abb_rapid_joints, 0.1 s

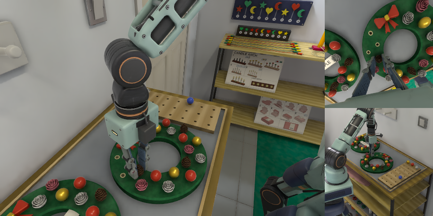R joints -29 52 25 88 -28 46 66, 418 401 61, 0 0 -100, 0 -100 0, 23. Torso joints 423. Base. Camera 173 592 471, 53 -61 -59, -75 -66 1
MoveAbsJ [-28.9,52.4,25.3,88.2,-28.5,45.8,65.8], vmax, fine, tool0;
g_MoveTo 22.6;
Set_torso [423.4];
Set_base [0.0,0.0,0.0];

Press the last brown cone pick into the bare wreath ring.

MoveAbsJ [-28.8,52.2,25.5,88.0,-28.3,46.3,65.7], vmax, fine, tool0;
g_MoveTo 34.8;
Set_base [0.1,0.0,0.0];
